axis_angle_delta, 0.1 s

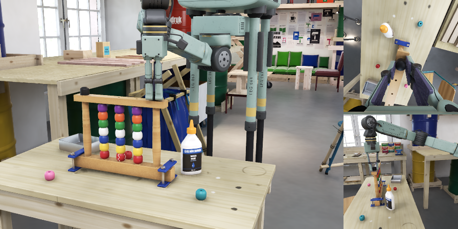R 868 51 250, 0 0 -100, 96 29 0, 24. Camera 1732 501 414, -88 -41 -23, -42 91 0

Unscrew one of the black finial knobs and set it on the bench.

position: 0.1 0.3 0.0; rotation: 0.01 0.01 1.00 31.2; gripper: 0.0
